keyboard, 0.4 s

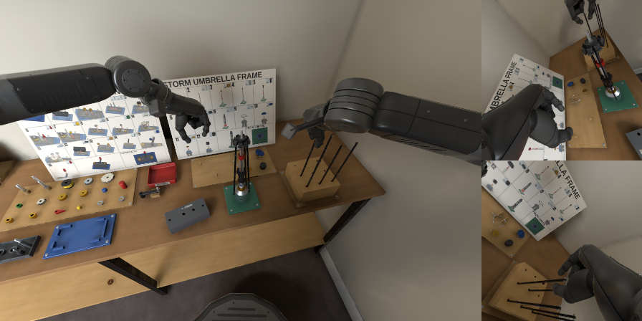R 202 358 398, 29 95 12, -19 -7 98, 7, tips 15 31 125, 15 63 125, 6 43 74, -10 40 66, -21 39 60. L -129 371 429, 0 100 0, -83 0 -55, 20, tips 15 -22 124, 15 -71 125, 6 -44 75, -10 -41 66, -21 -39 59. Base. Head 1 44. Camera 594, 0 74 67, 100 0 0

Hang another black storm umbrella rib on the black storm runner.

R> x7 thumb 0 7 -1 index 0 -7 0 L> x1
